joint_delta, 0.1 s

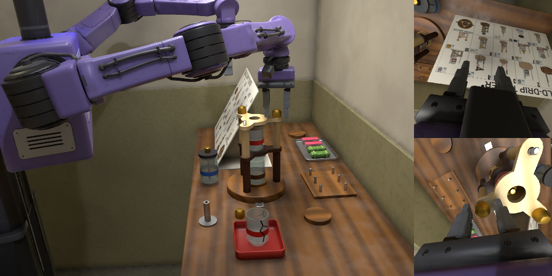R joints 101 6 76 51 73 105 130, 622 -40 238, 0 0 -100, -86 51 0, 42. L joints 126 35 52 75 90 101 -21, 591 255 313, 0 0 -100, 31 95 0, 50. Torso joints 754. Camera 173 -906 541, 25 90 -36, 95 -29 -7

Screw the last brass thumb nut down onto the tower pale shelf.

R519502500498503520492500 L501501500501500500501500
